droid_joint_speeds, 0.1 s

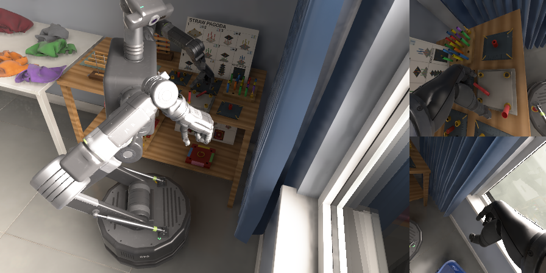R joints 80 121 -23 141 123 -82 28, 206 -336 1129, 0 0 -100, 100 9 0, 23, tips 15 20 125, 15 73 125, 7 44 74, -10 40 66, -22 39 59. L joints 32 83 -40 138 57 -79 65, 318 322 850, -27 -2 -96, -94 -19 27, 68, tips 15 11 123, 15 -101 125, 6 -43 74, -10 -40 66, -21 -39 60. Torso joints 249. Base. Camera 105 -950 1757, 14 70 -70, 99 -12 8

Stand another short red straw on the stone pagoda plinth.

[0.00, 0.00, 0.00, 0.00, 0.00, 0.00, 0.00, 0.76, 0.000, 0.000, 0.000, 0.000, 0.000, 0.000, 0.000, 0.000, 0.000, 0.000, 0.000, 0.000, 0.000, 0.000, 0.000, -0.14, 0.45, -0.04, -0.26, 0.55, 1.03, -0.70, 0.48, 0.000, -0.039, 0.003, 0.000, 0.029, -0.001, 0.000, 0.000, 0.000, 0.000, 0.000, 0.000, 0.000, 0.000, 0.000, 0.000, 0.000, 0.000, 0.00]
